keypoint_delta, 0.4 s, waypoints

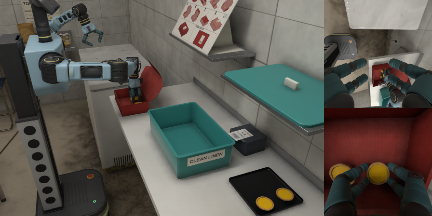R -171 729 1444, 0 100 0, -31 0 95, 38, tips 19 -27 131, 19 28 131, -19 28 131, -19 -27 131. L -422 471 1688, 34 94 -3, 88 -31 35, 41, tips 19 28 113, 19 -29 113, -19 -29 113, -19 28 113. Base. Camera 1602, -1 48 87, 100 1 0

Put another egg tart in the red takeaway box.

R500503500495500514504500485t500503500i499496499m499496499r499504499 L500500500t500500500i500500499m500500500r500500500
